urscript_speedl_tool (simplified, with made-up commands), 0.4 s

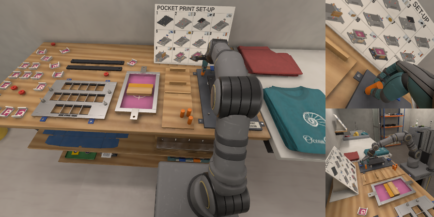R 220 481 606, 0 100 3, 22 -3 97, 11, tips 13 27 104, 18 51 105, 3 51 105. Base. Head 3 54. Camera 542, 0 81 58, 100 0 0

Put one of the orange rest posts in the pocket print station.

speedl(in_tool([0.001, -0.001, 0.023, 0.00, 0.00, 0.00]), a=5)
rq_move(255)
set_thumb([0.000, 0.000, 0.000])
set_index([0.000, 0.000, 0.000])
set_middle([0.000, 0.000, 0.000])
set_base([0.000, 0.000, 0.000])
set_head([0.00, 0.00])
